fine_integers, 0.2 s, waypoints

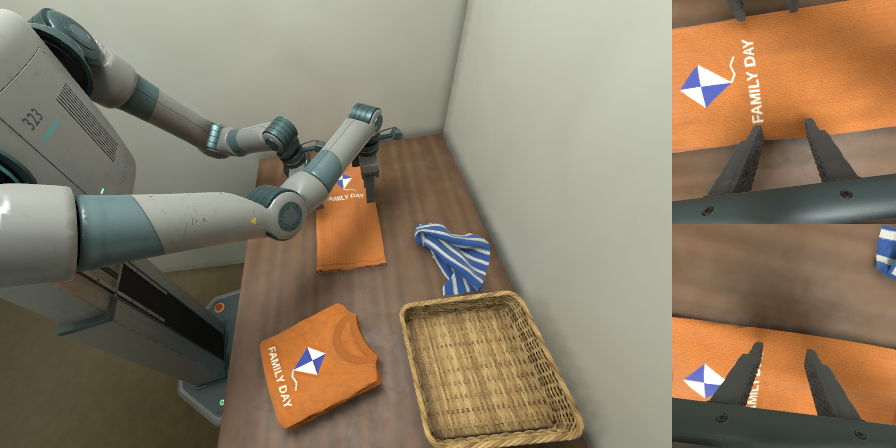R 653 114 66, 0 0 -100, -20 -98 0, 55. L 495 147 67, 22 -5 -97, -20 -98 0, 55. Base. Camera 457 -519 764, 7 61 -79, 96 -27 -12
65269,11450,6621,-31248,3162,7,5503,49549,14682,6657,30823,-3126,3490,5451,0,0,0

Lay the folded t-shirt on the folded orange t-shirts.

65262,11470,6356,-31245,3164,-4,5503,49556,14656,6363,30816,-3126,3500,5451,0,0,-2
